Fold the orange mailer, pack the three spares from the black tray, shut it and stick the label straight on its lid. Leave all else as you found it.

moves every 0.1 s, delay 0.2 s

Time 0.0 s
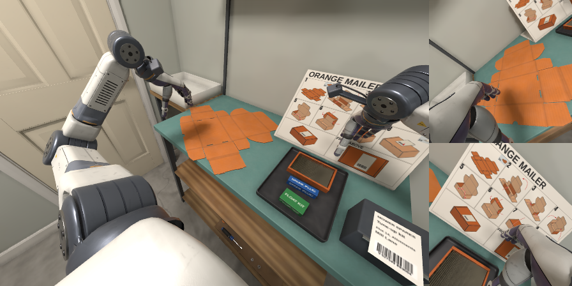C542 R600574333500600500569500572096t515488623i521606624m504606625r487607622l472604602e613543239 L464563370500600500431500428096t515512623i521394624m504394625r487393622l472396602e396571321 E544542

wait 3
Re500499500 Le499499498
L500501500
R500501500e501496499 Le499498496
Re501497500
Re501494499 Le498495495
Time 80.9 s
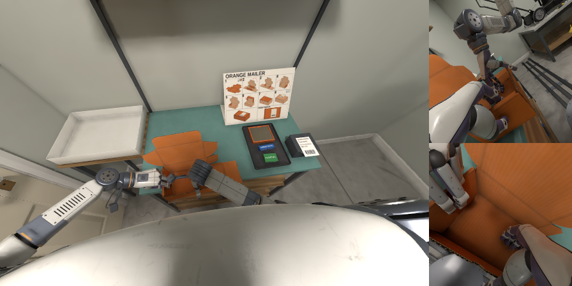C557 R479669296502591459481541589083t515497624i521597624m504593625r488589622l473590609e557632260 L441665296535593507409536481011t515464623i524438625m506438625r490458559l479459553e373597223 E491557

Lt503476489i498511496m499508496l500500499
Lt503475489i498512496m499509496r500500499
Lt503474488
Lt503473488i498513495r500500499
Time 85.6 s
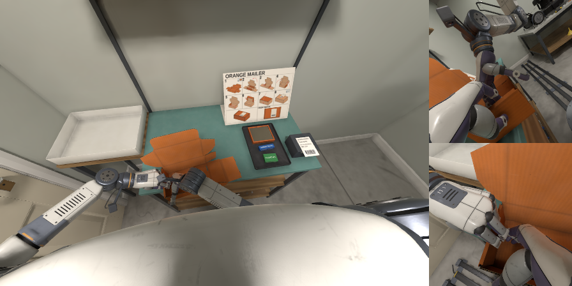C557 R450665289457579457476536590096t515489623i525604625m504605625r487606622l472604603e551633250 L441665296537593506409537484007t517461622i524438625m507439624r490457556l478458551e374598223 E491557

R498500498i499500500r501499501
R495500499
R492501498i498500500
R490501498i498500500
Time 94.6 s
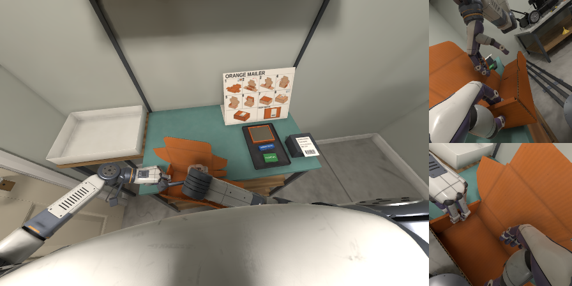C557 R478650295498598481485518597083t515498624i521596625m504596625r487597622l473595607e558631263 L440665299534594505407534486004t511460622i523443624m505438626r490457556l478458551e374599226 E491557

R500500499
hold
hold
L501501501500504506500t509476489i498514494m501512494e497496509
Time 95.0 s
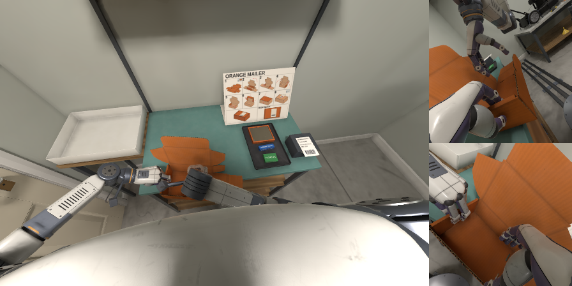C557 R478650294498598481485518597083t515498624i521596625m504596625r487597622l473595607e557631263 L440665299534594505407534486004t513460622i523442624m505439625r490457556l478458551e374598226 E491557

L502502501499508512500t509480491i498513494m501510495
L503503501499509516500t508482493i498511495m500508496
L504505499499509517500t507484494i498511496m499507497
L504506499499510517500t506485495i498510497m499505499
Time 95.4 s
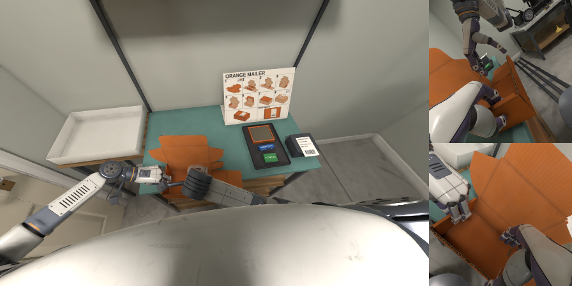C557 R478650294498598481485518597083t515498624i521596625m504596625r487597622l473595607e558631263 L440665299526596503404527491005t515460622i524442625m506440625r490457556l478458551e373597230 E491557

L503508499499509516500t506486495i498509497m500503499
L502511499499506511500t505486495m500502500
L501515498
L500518498t503487495i499509497m500501500
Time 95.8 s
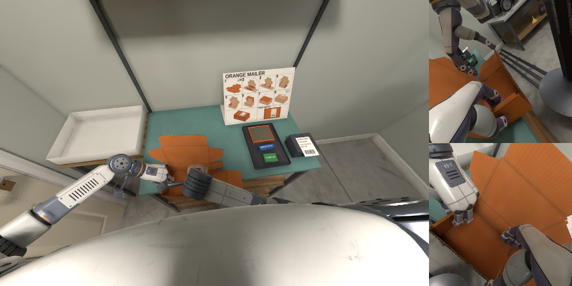C557 R478650294498598481485518597083t515498624i521596625m504596625r487597622l473595607e557631263 L441665300504600501400504503005t516462623i523442624m505441624r490457556l478458551e373597237 E491557

L499518498t499486495i500507498m500505498
L499518498
hold
Lt499485495i499505498
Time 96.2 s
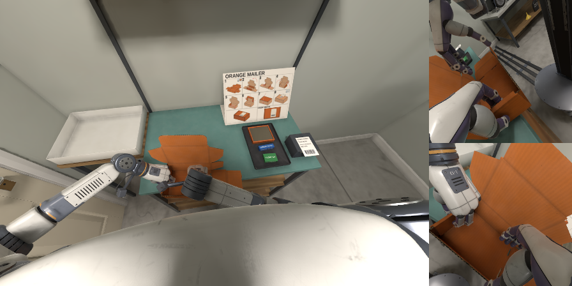C557 R478650295498598481485518597083t515498624i521596625m504596625r487597622l473595607e557631263 L441667300501600502400500505006t518463623i523442624m506442624r490456555l478458551e374598239 E491557

hold
hold
L498519497
L498522497t498487495i499504499m500502499
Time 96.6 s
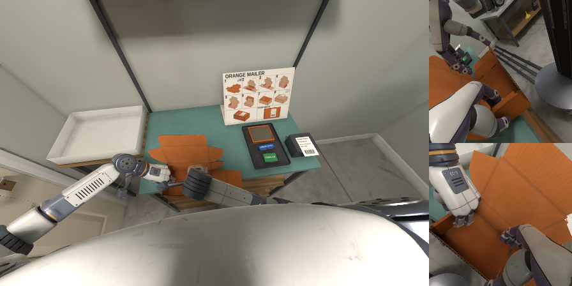C557 R478650295498598481485518597083t515498624i521596625m504596625r487597622l473595607e557631263 L441667301500600503400500505006t518464624i524443624m506443623r490457554l478458551e374598239 E491557

Lt498487496m500501499
Lt498487496
Lt498487496
L498520497
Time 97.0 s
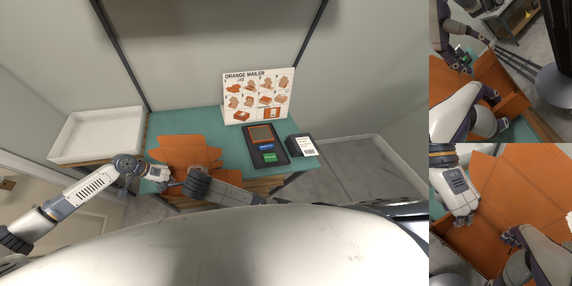C557 R477650295498598482485518597083t515498624i521596625m504596625r487597622l473595607e557631264 L441668301500600503400500505006t518465624i523443624m506444623r490457552l478458551e374599239 E491557

Lt499486496i500502500
Lt501487496
hold
Lt501489497i499504499
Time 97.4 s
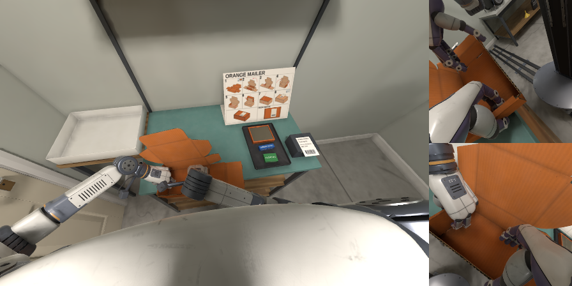C557 R478650294498598481485518597084t515497624i521596625m504596625r487597622l473595607e558631262 L441671299500600501400499505006t516465624i523443624m506444622r490457555l478458551e376599238 E491557

hold
hold
L500507499i500503499m500499501
L500509499t501490497i500502499
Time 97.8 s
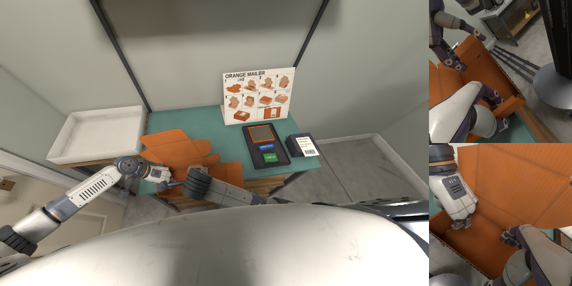C557 R478649294498598481485518597084t515497624i521596625m504596625r487597622l473595607e557631263 L441671299500600501400500505006t516465624i523444624m506444622r490456555l478458551e376600238 E491557

L500509499
Lt501491497
hold
hold
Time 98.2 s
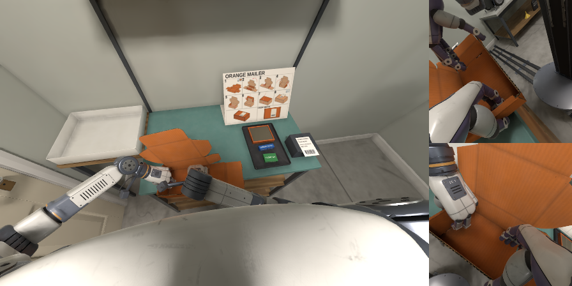C557 R478650294498598481485518597084t515497624i521596625m504596625r487597622l473595607e557631263 L441672300500600501400500505006t516465624i523443624m506443623r490456555l478458551e376600239 E491557

Lt501492498
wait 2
L500508499
L500509499
hold
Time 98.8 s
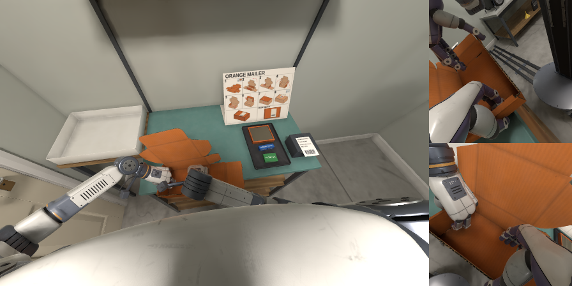C557 R478650294498598481485518597084t515497624i521596625m504596625r487597622l473595607e557631263 L441672300500600501400500505007t516465624i523443624m506443623r490456555l478458551e376600238 E491557

hold
hold
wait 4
L500508499499499503500t501490497m500502499
L501507500499497506500t501489497i499503500
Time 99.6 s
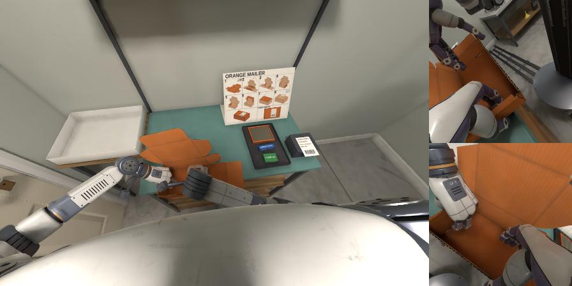C557 R478650294498598481485518597084t515497624i521596625m504596625r487597622l473595607e557631263 L441673300500600501400500505007t516465624i523443624m506443623r490456555l478458551e376600239 E491557

L502507501498496508500i499503499
L502506501498496509500
L502506502499496509500
L502506503499496508500
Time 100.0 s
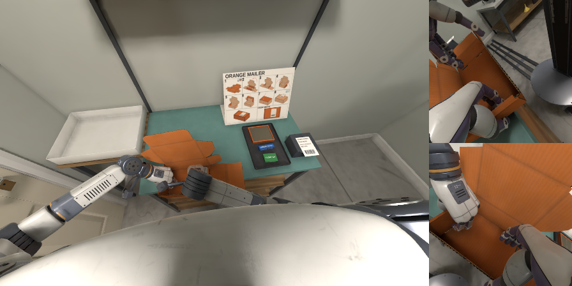C557 R478650294498598481485518597084t515497624i521596625m504596625r487597622l473595607e557631263 L441673300492600500400492502006t516465624i523444624m506444623r490456555l478458551e376601240 E491557

L501505503499496508500
L501505503499496508500t500489497
L502504503499496508500
L502504503499496508500
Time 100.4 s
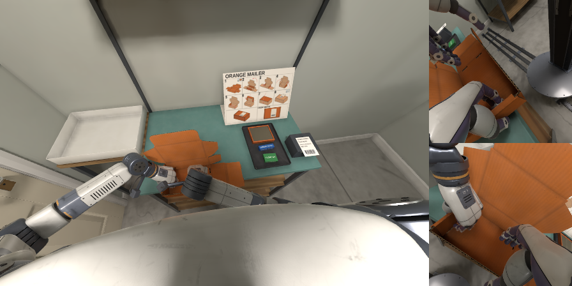C557 R478650294498598481485518597084t515497624i521596625m504596625r487597622l473595607e557631263 L442673301480598499402480498006t517465624i523443624m506444623r490456556l478458551e378602242 E491557

hold
L500503501499499502500
hold
hold
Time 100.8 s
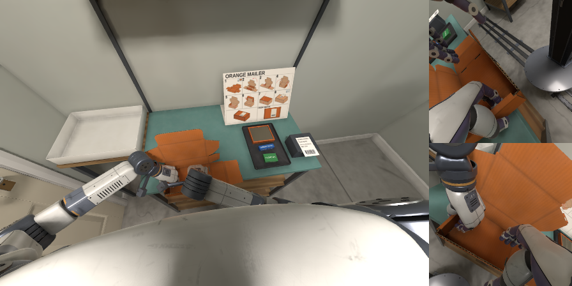C557 R478650294498598481485518597084t515497624i521596625m504596625r487597622l473595607e557631263 L442673301471596497404471494006t517465624i523443624m506444623r490456556l478458551e380604245 E491557

R502516502506499501500 Lt499490497
R504531504512498502500
R506541504514498502500e531498492
R504539503513498502500
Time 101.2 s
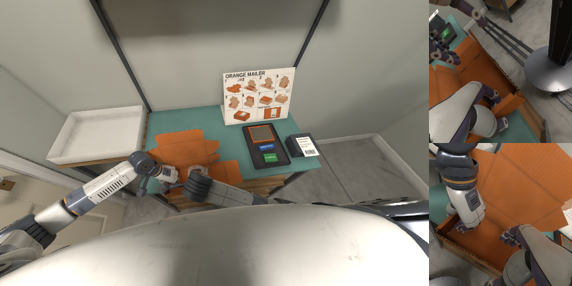C557 R478653295497599486484513598084t515497624i521596625m504596625r487597622l473595607e559631262 L443673301471596497404471494006t517464624i523443624m506444623r490456556l478458551e381604245 E491557

R502539501510499502500
R501535500506500502500
R500528500
R500518501499500500500
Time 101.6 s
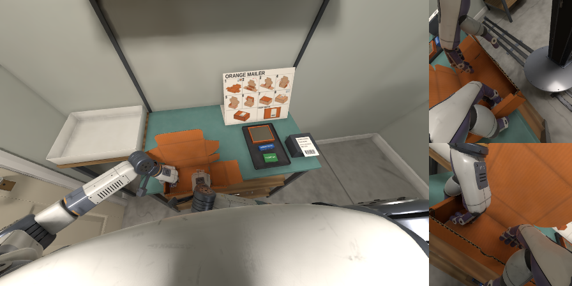C557 R479669296495600502482497598084t515497624i521596625m504596625r487597622l473595607e568630259 L442673301471596497404471494006t517464624i523443624m506444623r490456556l478458551e380604245 E491557

R500508503492500498500
R500503504486500497500e493499512
R500502505481500497500e490499516
R500502505480500496500m501501502
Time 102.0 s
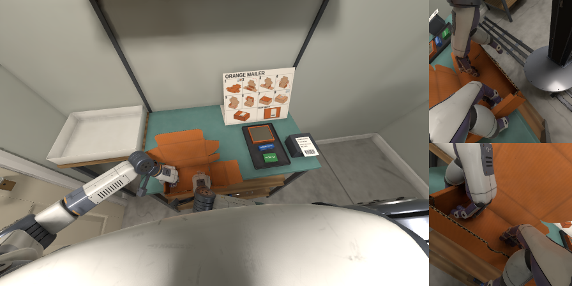C557 R479674297495600499482500598084t515497624i521596625m504596624r487597622l473595607e569631258 L442673301471596497404471494006t517464624i523443624m506444623r490456556l478458551e380604245 E491557

R500502504479500496500m501503503
R500503503479499496500
R501504502479499496500i499501500m501504502
R501505502479499496500m501505502
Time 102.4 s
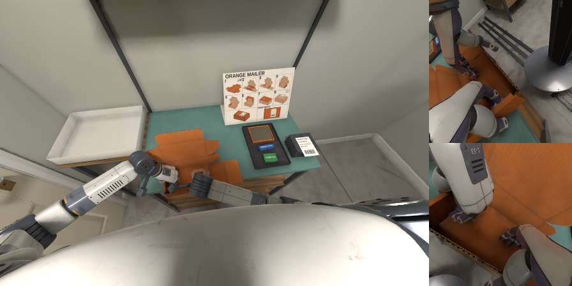C557 R478671299499597477483523596083t515497624i521596625m503594624r487597622l473595607e564630264 L442673301471596497404471494006t516464624i523443624m506444623r490456556l478458551e380604245 E491557

R501507500484500497500m502505502
Rt499501501m502506502
hold
Rm502507501
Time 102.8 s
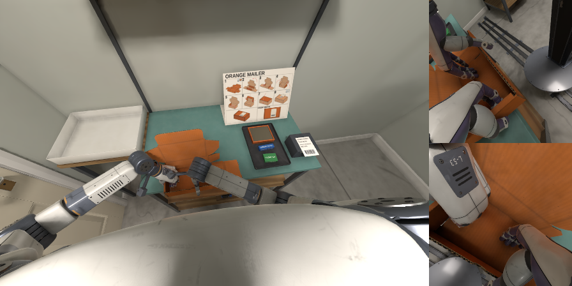C557 R478669300501592461484539591083t515496624i521595625m503594625r487597622l473595607e559630268 L442673301471596497404471494006t517464624i523443624m506444623r490456556l478458551e380604245 E491557

Rt500503500i499502500m503508501
L500500501500499500500t499491497
Rt500503500m503508501 L499495501500497499500
Rm503509500 L499490501501495499500t499492498
L499486501501494498500t499493498i500503499
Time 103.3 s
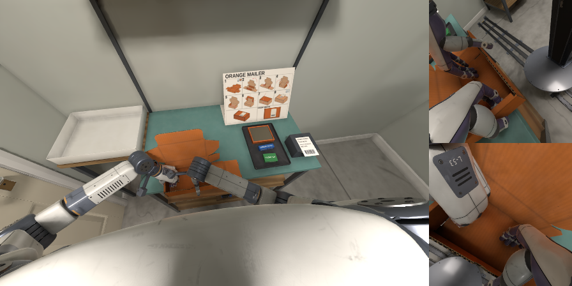C557 R478669300502592460484539591083t515497624i521596626m503594625r487597622l473596607e559630269 L442673301471596497405471494006t516464624i523443624m506444623r490456556l478458551e380604245 E491557

Rm503510500 L499484501501494498500
Ri499502499 L498484501501494498500
Rm503510500 L497486501502495494500t501491497i500503500m500502499
Rm503511500 L497492501502497488500t501493498
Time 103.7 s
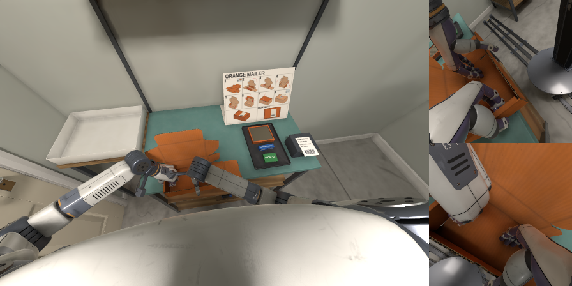C557 R478669300501592460484539591083t515498624i521596626m504595625r487597622l473596607e559630268 L442669301473596496405473487007t515465624i523443624m506444623r490456557l478458551e378602243 E491557

L496496501503499483500i499505499m500504498
Ri498502500 L496497501503500481500
Rm503512501 L496496501504500481500m500505498
L496496501504500481500
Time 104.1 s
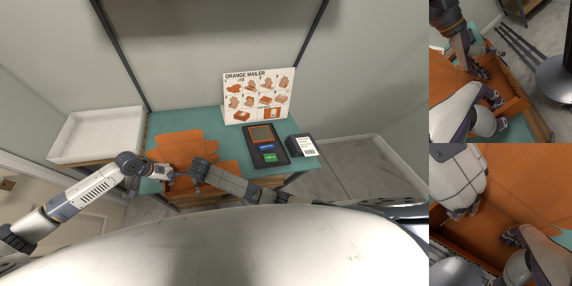C557 R478669300502592460484540590083t515498624i522596625m504595625r487597622l473596607e559630268 L442665301487599497403487482006t515463624i524442625m506442623r490457556l478458551e375599238 E491557

L496497501503500485500t501493498
Rm503513500 L498499502501500491500
Rt501500500 L499499502i499505498
hold
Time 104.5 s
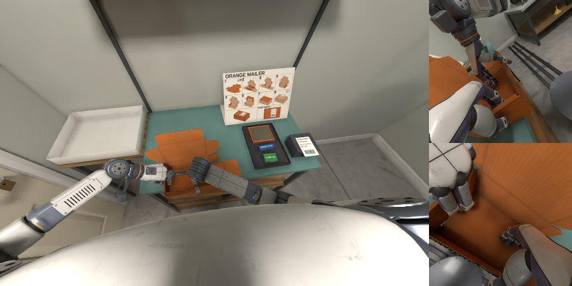C557 R478669300502592460484539590083t515498624i521596625m504595625r487597622l473596607e559630268 L441664301511599503402512482006t516464624i523443625m506443624r490457556l478458551e372596232 E491557

Lt501493498
Rm503514500 L499500501t502491498i499506498m499506497
Rt499500500 L499503501t502487496i499508497m499508496
L499507501t502486495
L499511501t502486495m500508496
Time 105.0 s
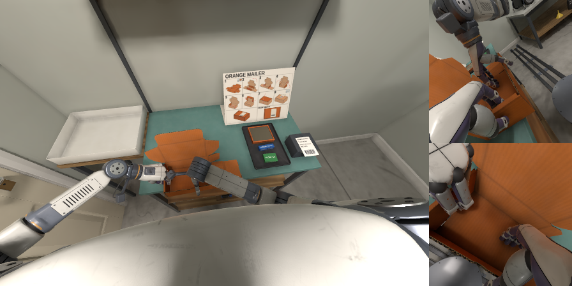C557 R478669300502592460484539590083t515498624i521596625m504595625r487597622l473596607e559630268 L441664301514599503403514482005t516464624i523443625m506443624r490457556l478458551e372596232 E491557

Ri497501500m503514500 L499514501i498508497
Rm503514500 L499517501
L499520501t501484494i499506498m500504499
hold
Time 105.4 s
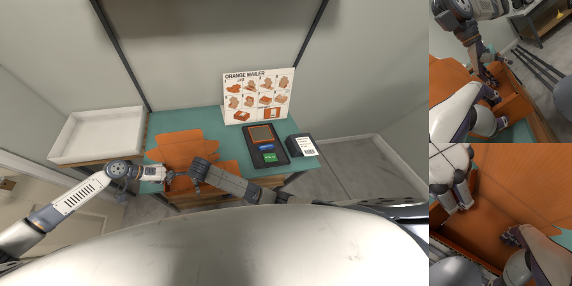C557 R478669300502592460484539591084t515498624i521598625m504596625r487597622l473596607e559630269 L441665302514599503403515482004t516463624i524444624m506444623r490457556l478458551e373597233 E491557

Ri498499499
hold
Ri499499500
R501511498494499499500i501500500
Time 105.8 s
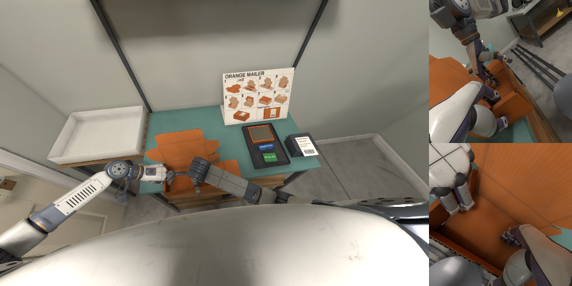C557 R478669300502592461484539591085t515498624i520598625m504597625r487597622l473596607e558630270 L441666303514599505403515483004t516463624i524444624m506443623r490456556l478458551e373598233 E491557

Ri502500501
hold
Rm501513501
Ri502500500
Rm500513501 L499518501t500485495
L499521501t500486495i499505498m500503499
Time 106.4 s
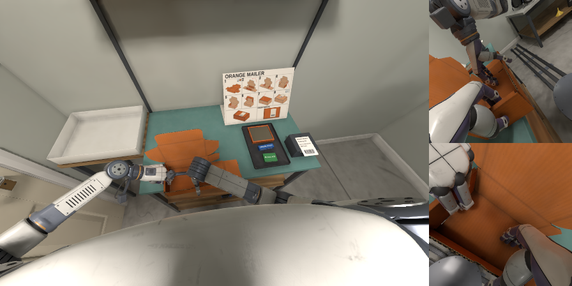C557 R478669300502592460484539591084t515498624i520597626m505597625r487597622l473596607e558630270 L441666302514599505403514483004t517463624i524444624m506443623r490456556l478458551e373597233 E491557

L499522500t500487496
Ri499500500 Li499504499
Rm500512501 L498521500t500487496
Lm499502500
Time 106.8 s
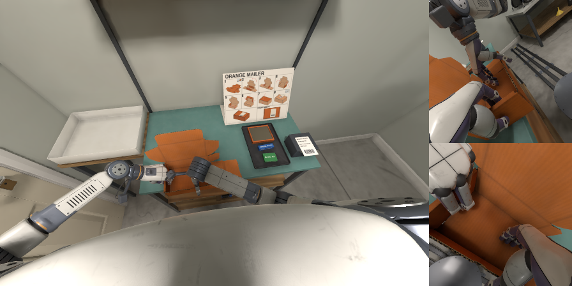C557 R478669301502592460484539591085t515498624i522597626m505598625r487597622l473596607e558630270 L441667303514599506403515483005t517464624i524444624m507444623r490456555l478458551e373598233 E491557

Rm500512501
Li499503499
Rm500511501
hold
hold
